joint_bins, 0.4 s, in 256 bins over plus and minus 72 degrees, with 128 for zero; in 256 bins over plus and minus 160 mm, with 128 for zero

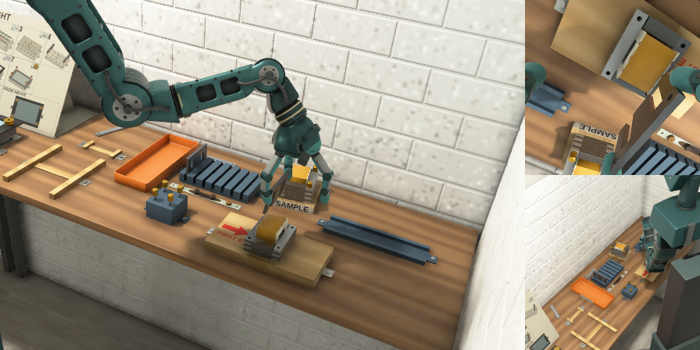R joints 23 21 86 -26 -72 -141, 505 -232 152, 3 -4 -100, -49 87 -5, 113, tips 0 -70 153, 54 31 153, -54 31 153. Torso joints 811. Base. Camera -199 -975 794, 55 66 -52, 80 -59 9

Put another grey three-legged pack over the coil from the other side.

141 138 105 136 142 120 170 128 128 128 128 128 128 128 128 128 128 128 128 128
